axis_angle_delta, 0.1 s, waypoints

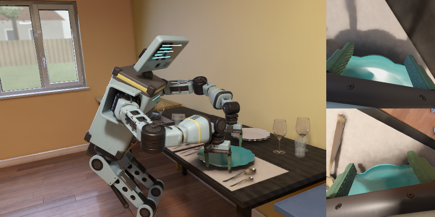R 522 -278 43, 3 10 -99, -97 22 -1, 91. L 587 6 42, -2 -9 -100, 98 -22 0, 91. Base. Camera 554 -1430 566, -23 95 -21, 97 22 -7

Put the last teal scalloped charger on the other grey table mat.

right position: 0.0 0.9 -0.7; rotation: 0.86 -0.32 -0.38 2.0; gripper: 9.0
left position: -0.4 -0.9 -0.8; rotation: -0.86 0.05 -0.50 2.5; gripper: 9.0
base: 0.0 0.1 0.1
